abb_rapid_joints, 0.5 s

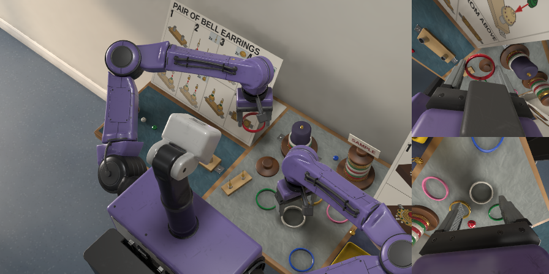R joints 120 39 70 127 -44 -93 46, 359 -91 71, 0 -1 -100, -90 44 0, 80. L joints 128 40 66 107 -30 -103 134, 458 142 146, -1 1 -100, 68 -73 -1, 67. Torso joints 668. Base. Camera -253 -454 1445, 37 42 -83, 68 -73 -7
T_ROB_R: MoveAbsJ [120.3,39.4,70.4,127.3,-43.5,-92.6,45.6], vmax, fine, tool0;
T_ROB_R: g_MoveTo 80.4;
T_ROB_L: MoveAbsJ [128.1,40.2,66.0,106.5,-29.7,-103.3,133.9], vmax, fine, tool0;
T_ROB_L: g_MoveTo 67.1;
Set_torso [667.6];
Set_base [0.0,0.0,0.0];

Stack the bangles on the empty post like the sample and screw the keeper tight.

T_ROB_R: MoveAbsJ [119.3,40.6,69.3,129.2,-46.4,-90.5,46.6], vmax, fine, tool0;
T_ROB_L: MoveAbsJ [120.3,15.4,68.5,76.4,-26.3,-103.8,129.5], vmax, fine, tool0;
T_ROB_L: g_MoveTo 62.2;
Set_base [0.1,0.0,0.0];
